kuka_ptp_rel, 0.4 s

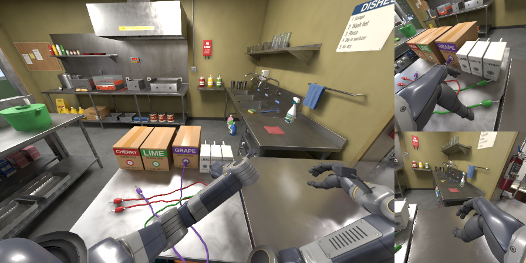R joints -23 51 50 115 -2 -94 -6, 559 -245 273, 47 38 -80, 87 -37 33, 30, tips 15 24 124, 23 69 126, 6 69 125, -10 40 66, -21 39 60. L joints -9 49 -34 80 -19 -111 98, 586 61 144, 34 -11 -93, -44 -90 -5, 96, tips 15 12 123, 24 -106 124, 6 -106 126, -10 -41 66, -21 -39 60. Torso joints 641. Base. Camera 120 30 639, 82 29 -49, 33 -94 0

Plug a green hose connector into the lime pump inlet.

R: PTP_REL {A1 -0.01, A2 0.00, A3 -0.01, A4 -0.06, A5 -0.02, A6 0.05, A7 0.01}
R: GRIP(29.8)
L: PTP_REL {A1 0.63, A2 -0.52, A3 0.11, A4 -1.91, A5 0.41, A6 3.17, A7 -0.27}
L: GRIP(74.1)
L: SET_thumb({thumb_x 0.1, thumb_y -16.9, thumb_z 1.0})
L: SET_index({index_x -0.1, index_y 15.3, index_z 1.3})
L: SET_middle({middle_x 0.1, middle_y 13.3, middle_z -0.5})
